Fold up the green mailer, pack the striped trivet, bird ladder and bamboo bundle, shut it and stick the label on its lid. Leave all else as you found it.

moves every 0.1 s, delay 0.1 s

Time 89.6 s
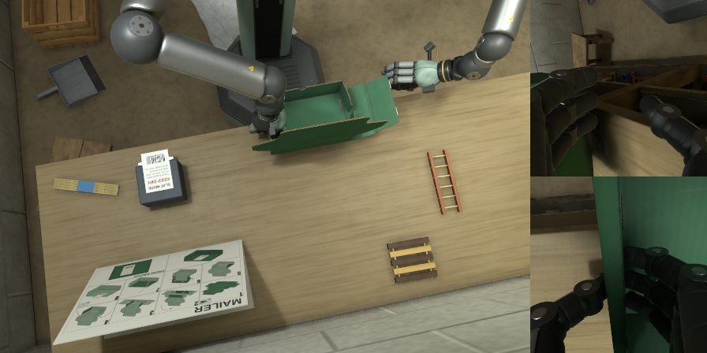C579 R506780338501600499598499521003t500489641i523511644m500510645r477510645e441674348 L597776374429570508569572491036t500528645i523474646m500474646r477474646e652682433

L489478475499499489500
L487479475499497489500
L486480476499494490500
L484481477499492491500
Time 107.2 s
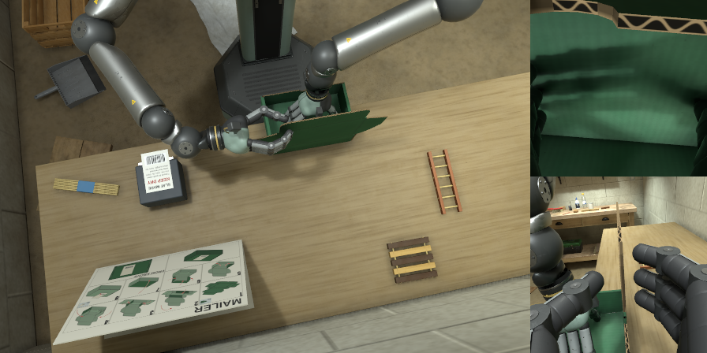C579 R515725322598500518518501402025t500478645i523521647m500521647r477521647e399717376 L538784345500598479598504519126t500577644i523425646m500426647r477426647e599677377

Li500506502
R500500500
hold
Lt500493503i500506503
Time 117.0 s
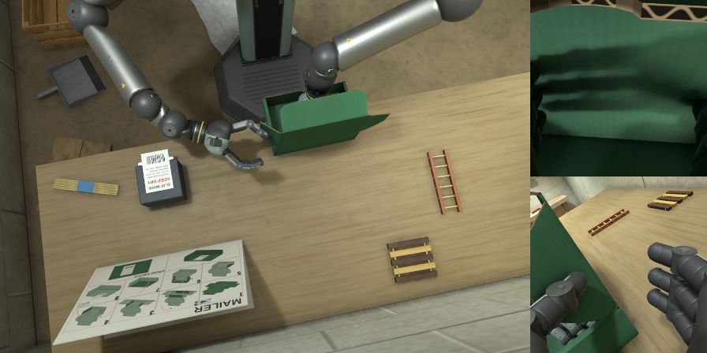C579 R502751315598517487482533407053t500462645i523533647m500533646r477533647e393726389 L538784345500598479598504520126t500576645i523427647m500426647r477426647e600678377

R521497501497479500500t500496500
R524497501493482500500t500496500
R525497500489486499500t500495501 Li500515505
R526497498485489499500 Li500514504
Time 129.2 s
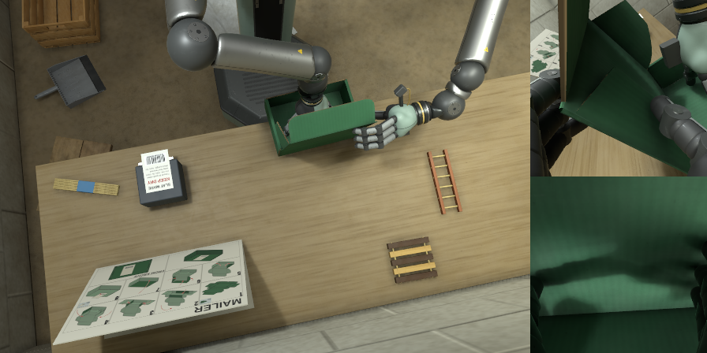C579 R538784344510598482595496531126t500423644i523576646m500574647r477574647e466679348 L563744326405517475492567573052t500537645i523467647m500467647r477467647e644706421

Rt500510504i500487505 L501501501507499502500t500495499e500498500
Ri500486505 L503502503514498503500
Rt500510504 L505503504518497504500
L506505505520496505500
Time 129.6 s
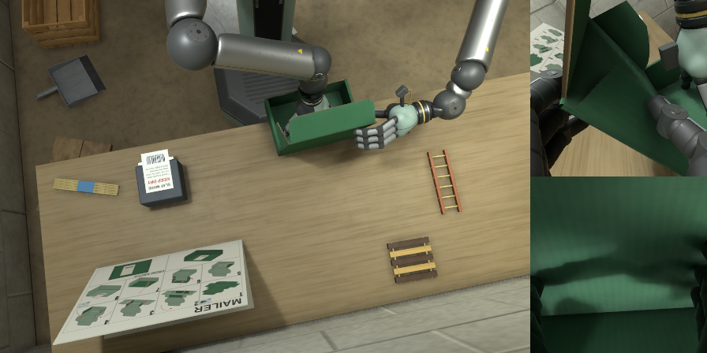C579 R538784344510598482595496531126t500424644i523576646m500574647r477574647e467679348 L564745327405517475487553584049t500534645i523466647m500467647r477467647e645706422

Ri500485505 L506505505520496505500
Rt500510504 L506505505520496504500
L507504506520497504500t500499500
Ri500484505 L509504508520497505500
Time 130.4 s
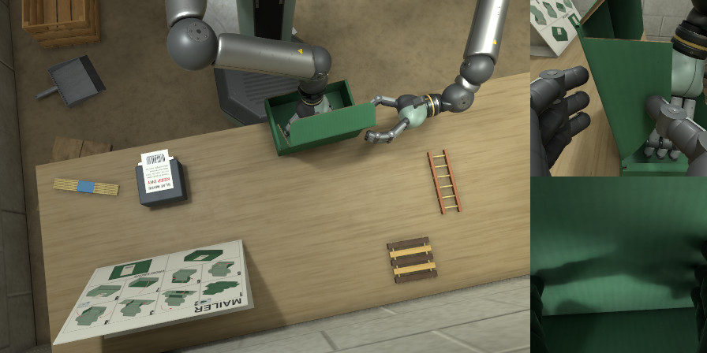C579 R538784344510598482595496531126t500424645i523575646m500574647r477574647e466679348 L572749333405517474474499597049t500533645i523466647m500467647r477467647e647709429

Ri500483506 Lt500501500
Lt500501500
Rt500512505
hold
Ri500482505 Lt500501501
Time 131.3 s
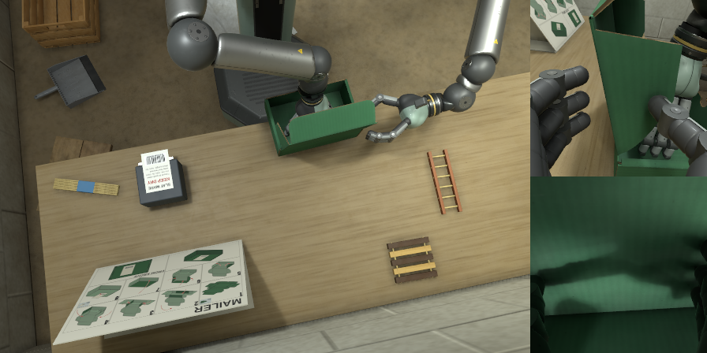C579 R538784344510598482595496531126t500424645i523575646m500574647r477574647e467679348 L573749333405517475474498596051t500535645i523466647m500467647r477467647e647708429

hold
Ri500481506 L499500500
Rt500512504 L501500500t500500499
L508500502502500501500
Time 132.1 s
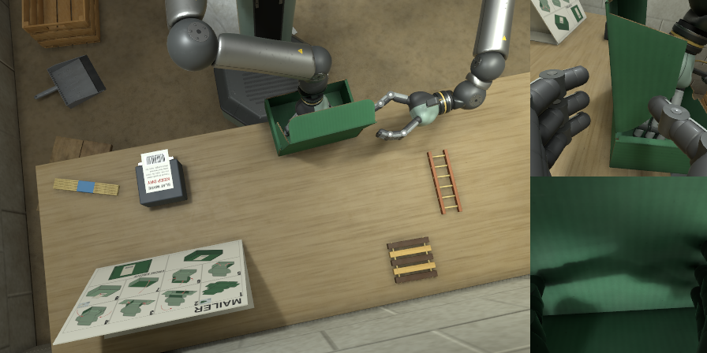C579 R538784344510598482595496531126t500424645i523575646m500574647r477574647e467679348 L584750336405518474472490595051t500535645i523466647m500467647r477467647e648706432

R500508491i500479506 L532504525506500496500e510482517
R501508484499501500500t500512504 L525506537503501491500e512479526
R501509480499502500500 L517507544501502488500e511477534
R501509478499503501500t500511503 L512507548500502486500
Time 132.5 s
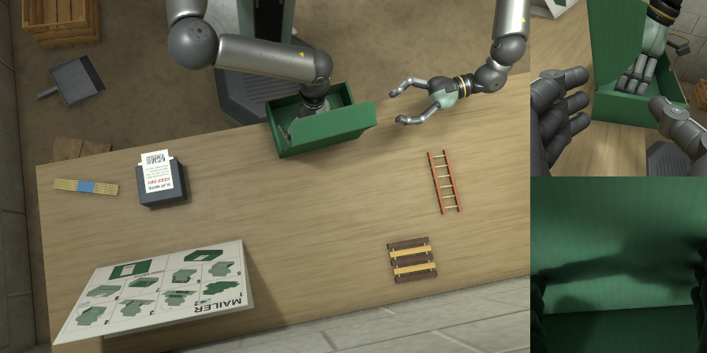C579 R540783339510598482595496530126t500426645i523572647m500574647r477574647e467679348 L596752352408530476471488595051t500535645i523466647m500467647r477467647e654697444

R500509478t500510503 L511508549499502485500
R501509477498502500500i500482505 L511508548499503485500
R501510478498502500500t500508503i500483505 L511508549500503485500
R500510482t500507502i500484504 L511507549500502486500
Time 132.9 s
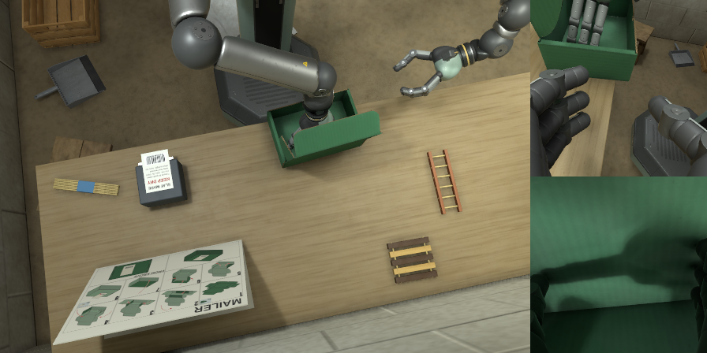C579 R541783331509598482596496528126t500428646i523571648m500574647r477574647e469680349 L601757373416550478472495596051t500535645i523466647m500467647r477467647e656688462

R499510486t500506502i500485504 L510507547500502486500
R498510490498501500500t500505502 L508506539500502488500
Rt500505502i500486504 L506505528500502492500
Rt500504502i500487504 L503503515501501496500
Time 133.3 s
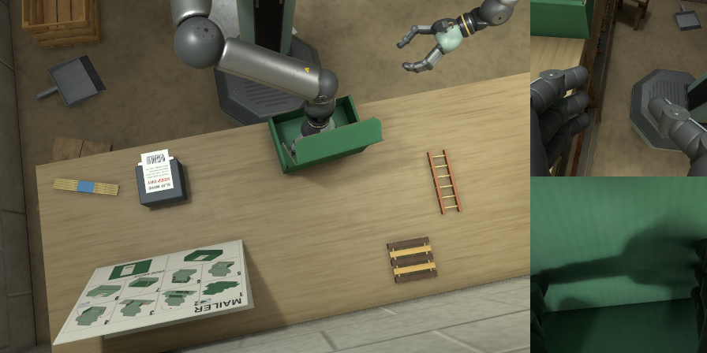C579 R542783328509598482596496527126t500427646i523571648m500574647r477574647e470680349 L605760391425563479473501596051t500535645i523467647m500467647r477467647e654681476

L500501504501501498500
Rt500503502i500488504
Ri500489503 L499499499
R496509498i500490503e505500501 L501499498t500502501i500498500m500498500r500497500
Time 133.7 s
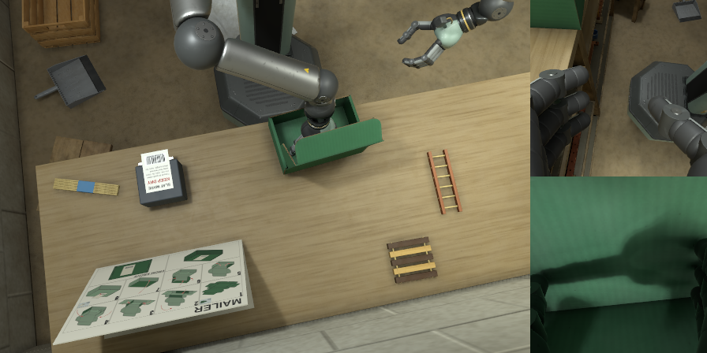C579 R542783328510598482596496527126t500427646i523570648m500574647r477574647e469680349 L605760392426564480474500597051t500535645i523467647m500467647r477467647e654681477

R496501500t500502501i500491503e505495501 L509500489502498496500t500505501i500495500m500495500r500494500
R496490501t500501500e500494500 L520500478504495492500t500508500i500492500m500491500r500491500
R496475503499500501500i500493502e499484501 L530499467506493487500t500510500i500489500m500489500r500489500
R497463507499500501500t500497498i500504499e500476502 L537499461508492484500t500512500i500488500m500488500r500488500
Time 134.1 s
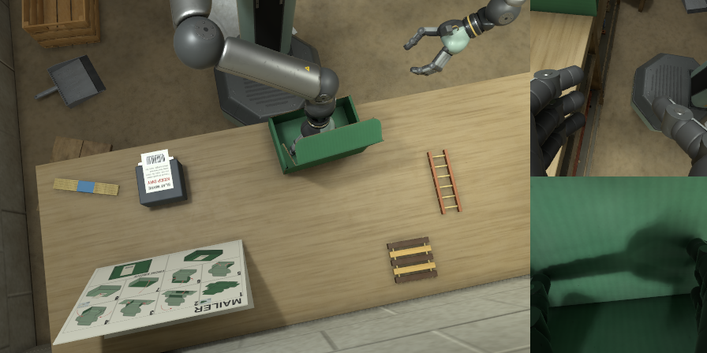C579 R541779328508598481596497527126t500429647i523563650m500574647r477574647e469675349 L614760383435573479468498595065t500542645i523459647m500459647r477459647e655683471

R498458510499499501500t500496498i500510497e497476502 L541499458508491482500t500513500i500488500m500488500r500488500
R498458512499499501500i500510497e497475503 L542499457508490482500t500513500i500488500m500488500r500488500
R493463524500500501500 L541501456509490482500t500513500i500489500m500489500r500489500
R487467535501502500500e489474504 L541501455509491482500t500514500i500489500m500489500r500489500e492499438
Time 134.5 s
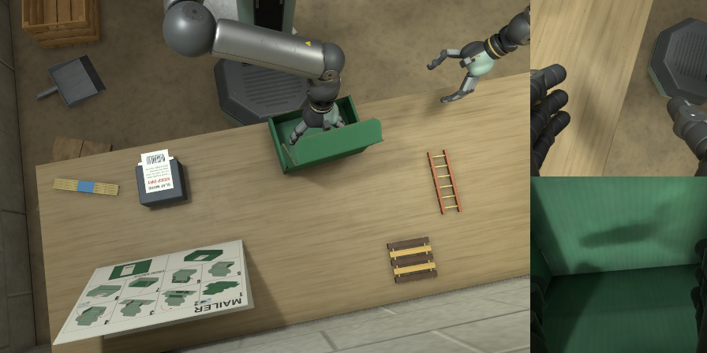C579 R540761334507598480596498528126t500425645i523573647m500574647r477574647e466664350 L633761364458589482454495589094t500556645i523445647m500445647r477445647e655688450

R473478535506508497500i500501499e472478503 L540501455508491481500t500512499i500489499m500489499r500489499e487485436
R460487530512515494500e451492500 L541500455508491481500t500512499i500488499m500488499r500488499e481476433
R452496520515521491500e436508500 L541500455509490481500t500511500i500489500m500489500r500492500e472473429
R451501511517523490500e430517504 L540500455508490481500t500511498i500489498m500489498r500489498e462474426
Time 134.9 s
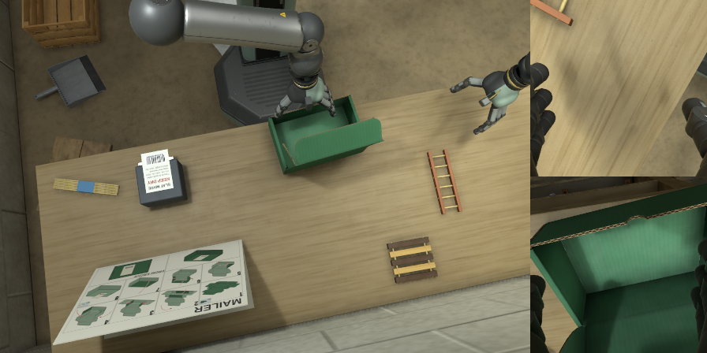C579 R525755347512599492599488507126t500425645i523573647m500574647r477574647e446660350 L652762345483598492441497581122t500570645i523430646m500430646r477431647e648679422

R452504508517523490500e430521510 L535499463506492483500t500511497i500490497m500490497r500489497e457482434
R453504508517523490500e432525516 L528498473504495487500e458494447
R453503509517523490500e431527524 L516498487502497492500
R452503509517523490500 L505499497
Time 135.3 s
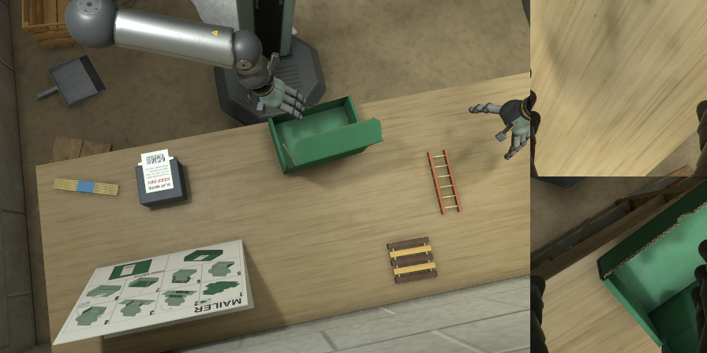C579 R505756349528596510592477469126t500425645i523574647m500574647r477574647e415670357 L664762333500600499434501575126t500580642i523421644m500421644r477420644e633675400

R452503508516523491500 Lt500501499
R453503508516522491500
R453504507517523490500
R453504507517523490500
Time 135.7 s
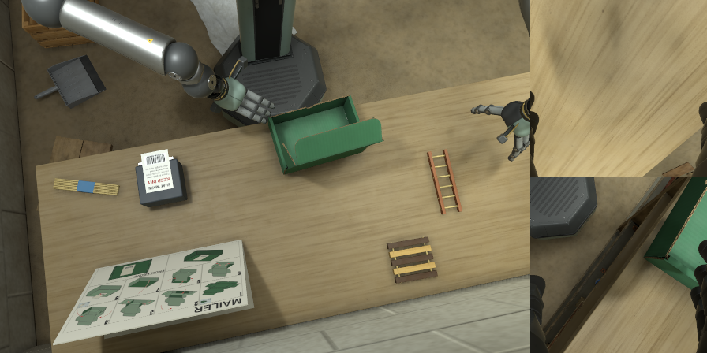C579 R485757352546587520572477434126t500425645i523574647m500574647r477574647e389679376 L665762333501600498434502575126t500581642i523420644m500420644r477420644e633675400

R453504508516523490500
R454504509516522490500
R453504509516523491500
R456503508516522491500
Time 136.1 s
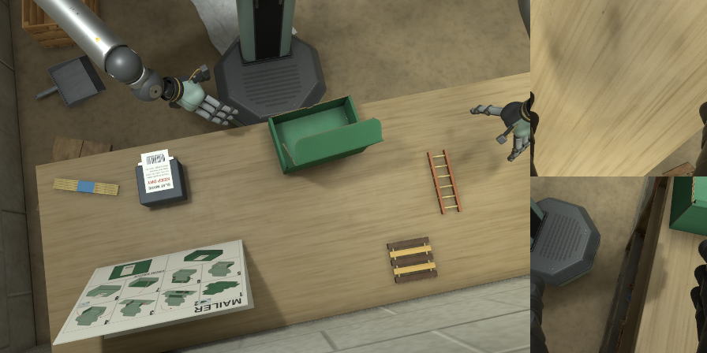C579 R463759355567572520537491408126t500425645i523574647m500574647r477574647e374684399 L664762333501600498434502575126t500581642i523420644m500420644r477420644e633675400

R463502507513518492500
R473502506510514494500
R486501504
R496500502502502499500
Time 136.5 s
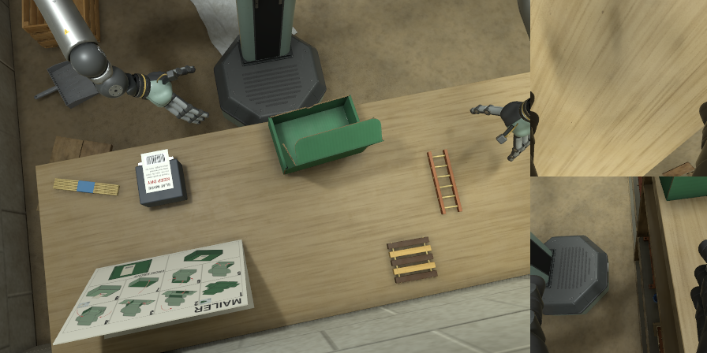C579 R453759357575564516521500402126t500425645i523574647m500574647r477574647e369684412 L664762333501600498434502575126t500581642i523420644m500420644r477420644e633675400

R500500500500500500500
hold
L500499502
hold
R500499502 L500499503
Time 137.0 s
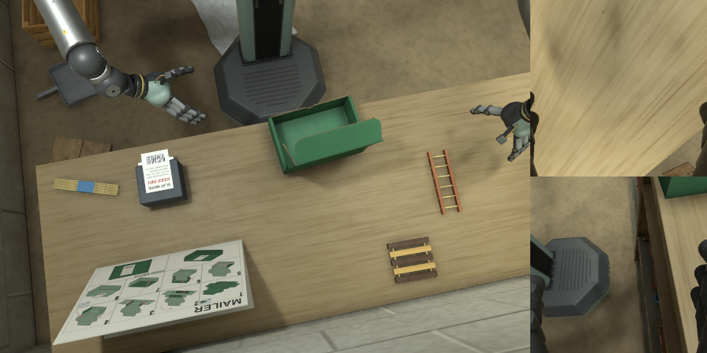C579 R453760357575564516521500402126t500425645i523574647m500574647r477574647e369684412 L664762333501600498434502575126t500581642i523420644m500420644r477420644e633675400

R500499502 L500499504
hold
hold
L500499502
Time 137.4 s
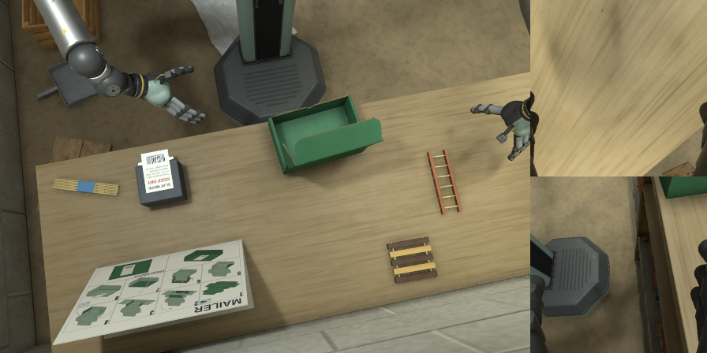C579 R453760357575564516521500402126t500425645i523574647m500574647r477574647e369684412 L665762334501600498434502575126t500581642i523420644m500420644r477420644e634675401

R500499501
B501501498
B503503490
B507506477
B511510463
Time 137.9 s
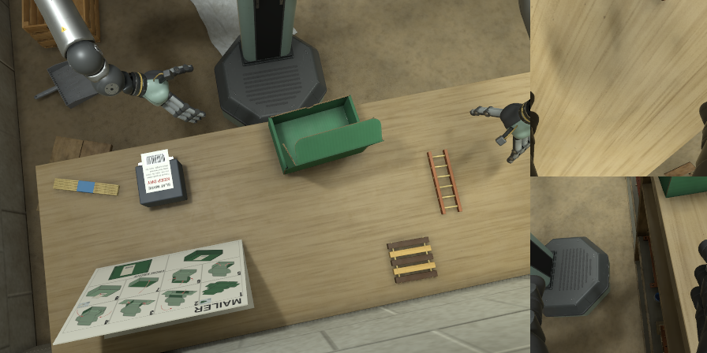C579 R451759358575564514518500402126t500425645i523574647m500574647r477574647e369684416 L662761328501600498437502577126t500581642i523420644m500420644r477420644e633675395

B515514450
B519517440
B521518433
B522519429
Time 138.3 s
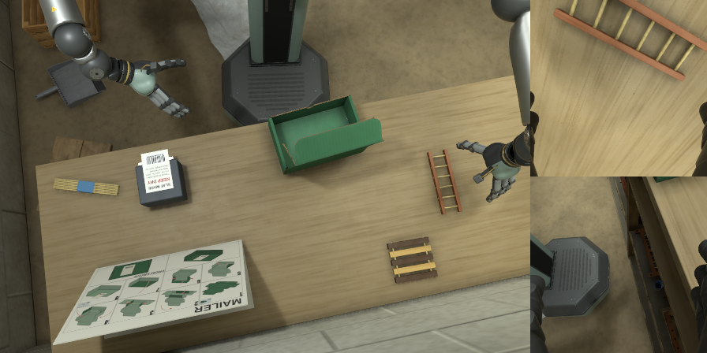C579 R442759362577564501501500400126t500425645i523574647m500574647r477574647e371684434 L644762296501600498451502587126t500581642i523420644m500420644r477420644e627675368

B523519427
B522518430
B520517435
B518515442
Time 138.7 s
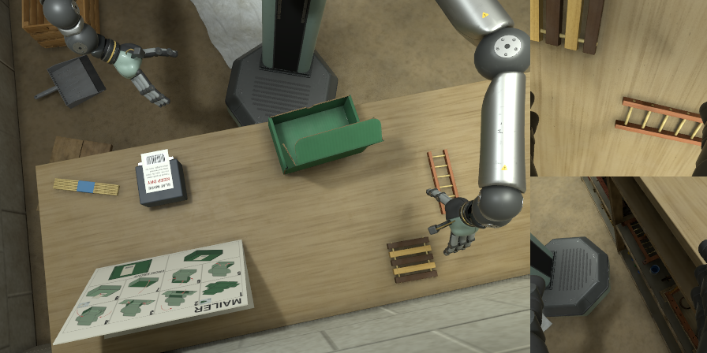C579 R431759371575564484480500402126t500425645i523574647m500574647r477574647e377684455 L615762263501600498471502596126t500581642i523420644m500420644r477420644e614675337

B514512454
B510509467
B505505481
hold
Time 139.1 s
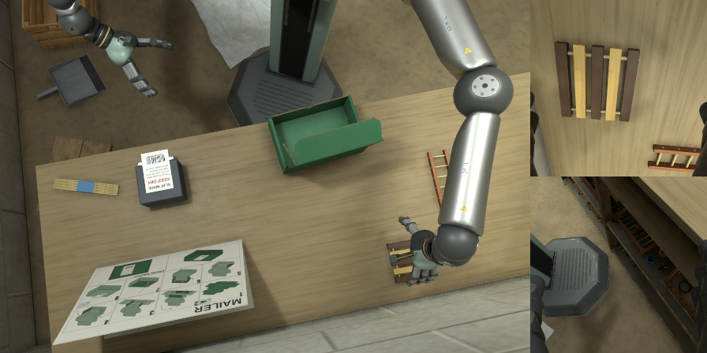C579 R427759376573564476469500405126t500425645i523574647m500574647r477574647e382684466 L598762249500600498481502598126t500581642i523420644m500420644r477420644e605675323

hold
hold
hold
hold
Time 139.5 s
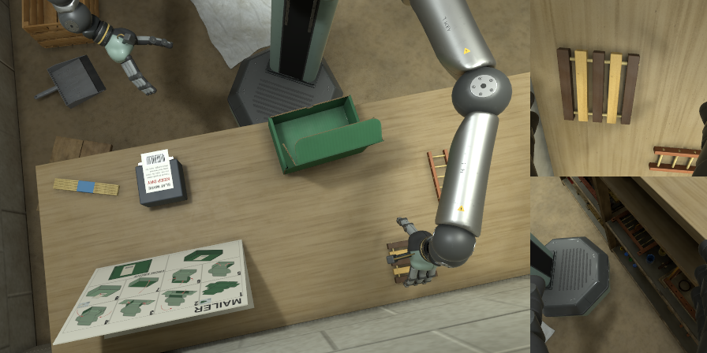C579 R427759376573564476469500405126t500425645i523574647m500574647r477574647e382684466 L598762250500600498481502598126t500581642i523420644m500420644r477420644e605675323

hold
hold
hold
hold
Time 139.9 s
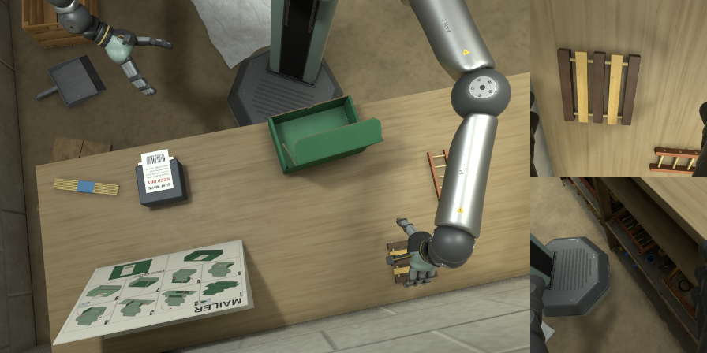C579 R427759376573564476469500405126t500425645i523574647m500574647r477574647e382684466 L598762250500600498481502598126t500581642i523420644m500420644r477420644e605675323

hold
L507506499
L514514497
L521521495
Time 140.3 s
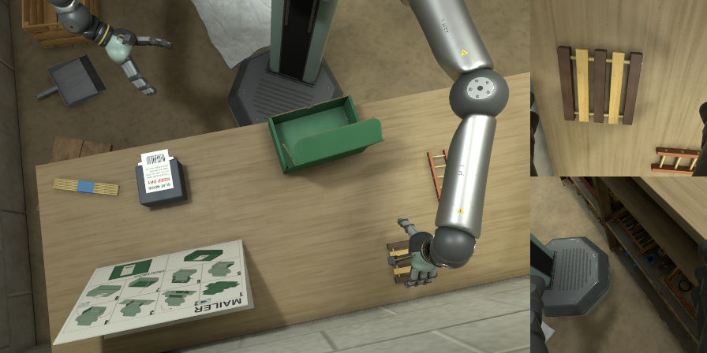C579 R427759376573564476469500405126t500425645i523574647m500574647r477574647e382684465 L601765249500600498481502598126t500581642i523420644m500420644r477420644e604677322

L524526494501500500500
L520527496
L511524497
L507519500
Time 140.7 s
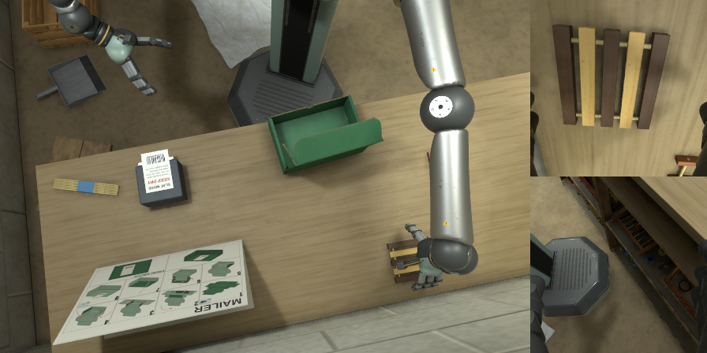C579 R427760376573564477469500405126t500425645i523574647m500574647r477574647e382684465 L609776246500600499481501598126t500581642i523420644m500420644r477420644e593689320

L503514502
L501507502
hold
hold
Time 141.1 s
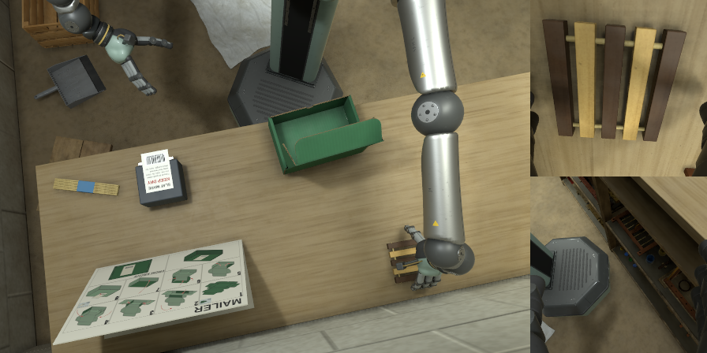C579 R427759376573564476469500405126t500425645i523574647m500574647r477574647e382684466 L610780246500600499481501598126t500581642i523420644m500420644r477420644e592692320

hold
hold
hold
L500500503
hold
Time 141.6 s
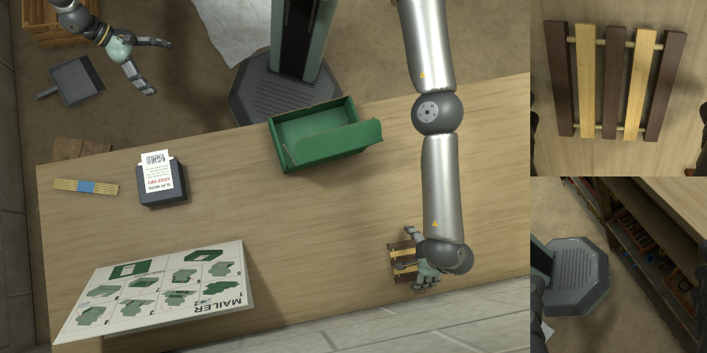C579 R427759376573564476469500405126t500425645i523574647m500574647r477574647e382684466 L609780246500600499481501598126t500581642i523420644m500420644r477420644e592692320

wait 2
L500500503
L500502504
L501504504500501500500
L501504504
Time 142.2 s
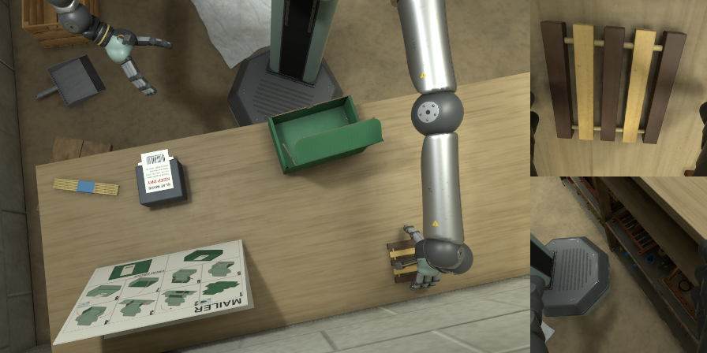C579 R427759376573564476469500405126t500425645i523574647m500574647r477574647e382684466 L609781246500600499481501598126t500581642i523420644m500420644r477420644e592693320

L501504503
L501505503
L500505503
L500505502
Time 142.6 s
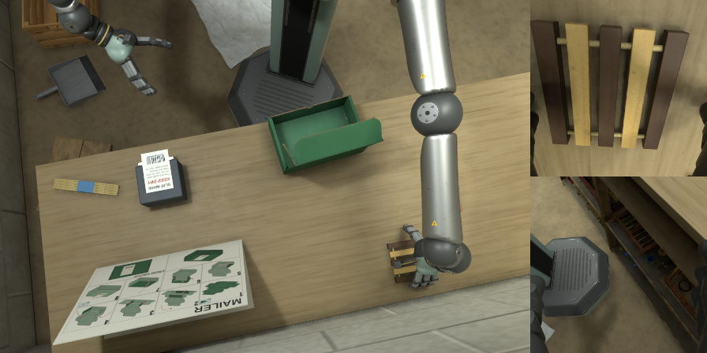C579 R427759376573564476469500405126t500425645i523574647m500574647r477574647e382684466 L610784247501600499482501598126t500581642i523420644m500420644r477420644e592694320

L500505502
L500505503
L500504502
L500499502
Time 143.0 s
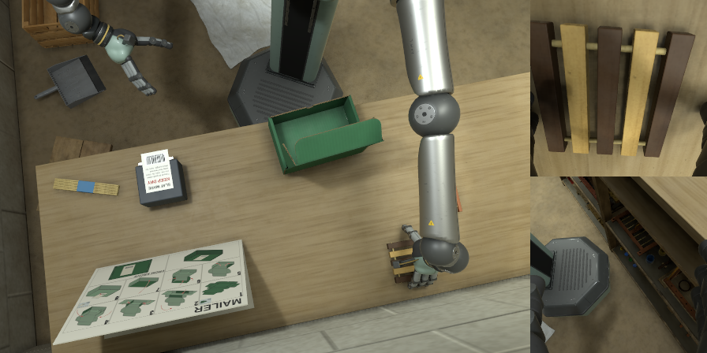C579 R427759376573564476469500405126t500425645i523574647m500574647r477574647e382684465 L610786247501600499482501598126t500581641i523420643m500420643r477420644e592696321

L500498503
hold
hold
hold
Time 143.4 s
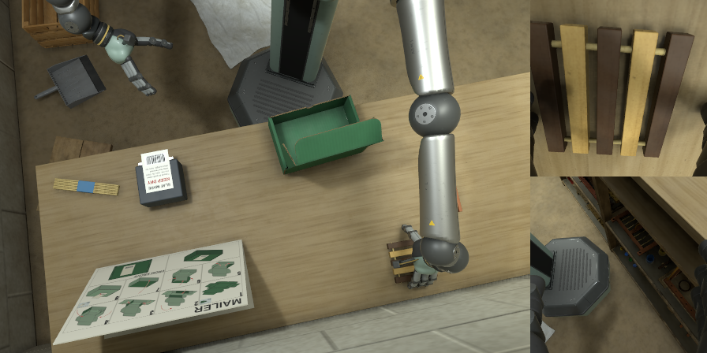C579 R427760376573564477469500405126t500425645i523574647m500574647r477574647e382684465 L610785247501600499482501598126t500582641i523420643m500420643r477420644e592695321

hold
Lt500497502i500504502m500504502r500505503
Lt500494504i500508503m500508503r500509503
Lt500491504i500511503m500511503r500512503
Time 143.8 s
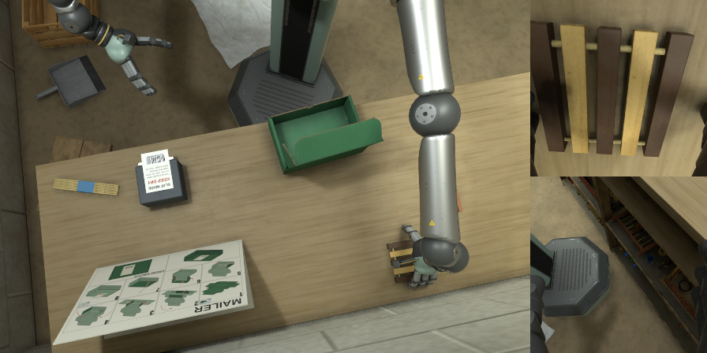C579 R427759376573564476469500405126t500425645i523574647m500574647r477574647e382684466 L610785247501600499482501598126t500580642i523423645m500423645r477423645e592695320

Lt500488503i500512502m500512502r500513502
Lt500489502i500510501m500510501r500511501
Lt500493500i500510500m500510500r500510500
Li500510500m500510500r500511500
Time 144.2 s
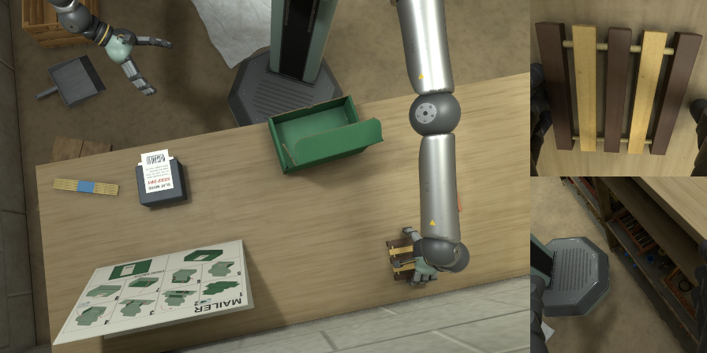C579 R427759376573564476469500405126t500425645i523574647m500574647r477574647e382684465 L610785247501600499482501598119t500572644i523436646m500435646r477435647e592695320

Lt500493500i500505500m500506500r500505500
Lt500490500i500506500m500506500r500506500
Lt500488501m500506501r500505501
Lt500495502i500503501m500503501r500503501
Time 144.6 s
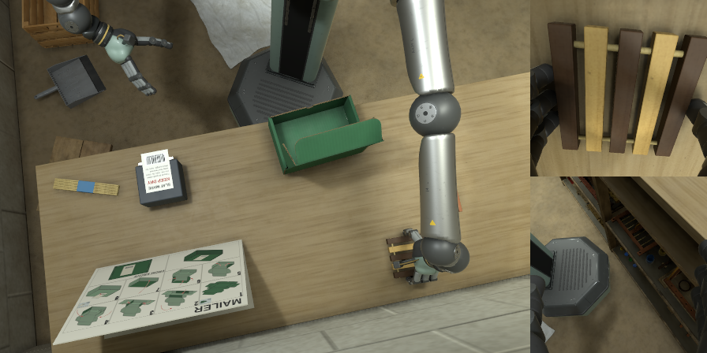C579 R427759376573564476469500405126t500425645i523574647m500574647r477574647e382684465 L610785247501600499482502598108t500567644i523441646m500440646r477440646e592695320

Lt500491503i500507501m500507501r500507501
Lt500484504i500510502m500510502r500510502
Lt500481504i500512502m500512502r500512502
Lt500480503i500514501m500514501r500514501
Lt500479503
L501502503
Lm500512501
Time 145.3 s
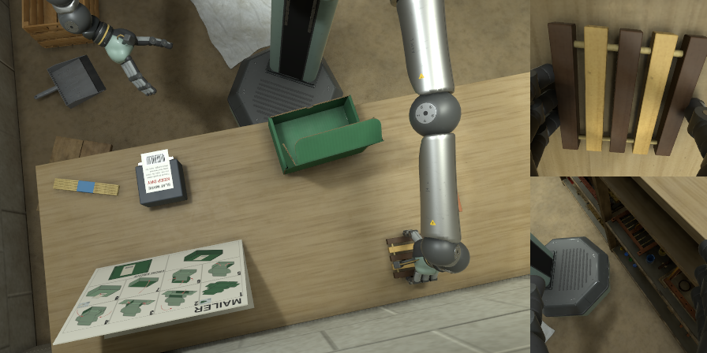C579 R427759376573564476469500405126t500425645i523574647m500574647r477574647e382684465 L610784246501600499482502598106t500566645i523442646m500442646r477442647e592695320

L500501504
hold
hold
hold
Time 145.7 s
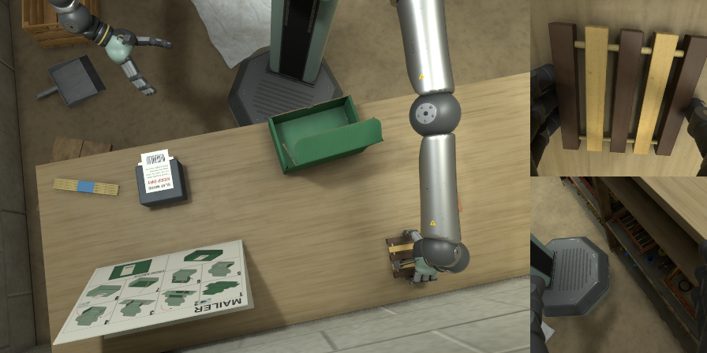C579 R427759376573564476469500405126t500425645i523574647m500574647r477574647e382684465 L609784247501600499482501598107t500567645i523443646m500442646r477442647e592695320

hold
L501501503
hold
hold
L501496503
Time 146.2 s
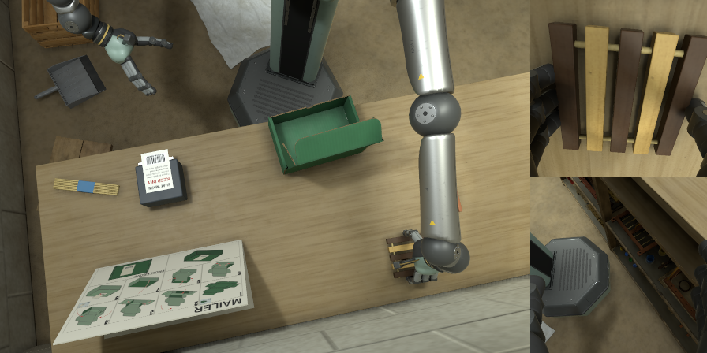C579 R427759376573564476469500405126t500425645i523574647m500574647r477574647e382684466 L610784247501600499482501598107t500567645i523443646m500442646r477442647e592695320

L501491503
L500485503
L500481503
L500479503
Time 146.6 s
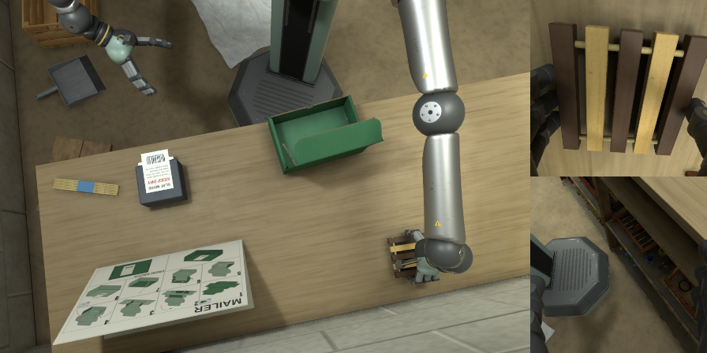C579 R427759376573564477469500405126t500425645i523574647m500574647r477574647e382684466 L610779247501600499482501598107t500567645i523443646m500442646r477442647e593691320

L500482503
L500489503
hold
hold
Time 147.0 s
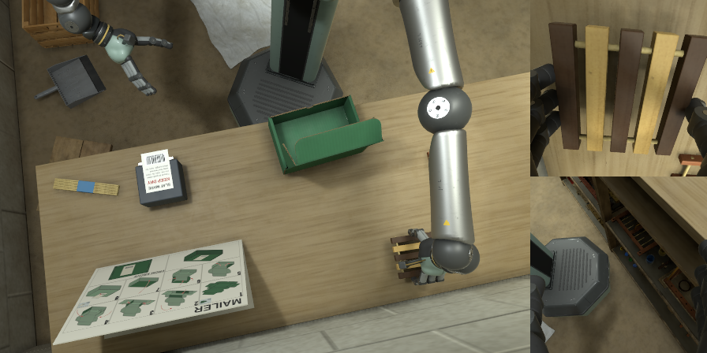C579 R427759376573564476469500405126t500425645i523574647m500574647r477574647e382684466 L610775247501600499482501598107t500567645i523443646m500442646r477442647e594688320

hold
B500499503
B499497513
B498493528
B498490542
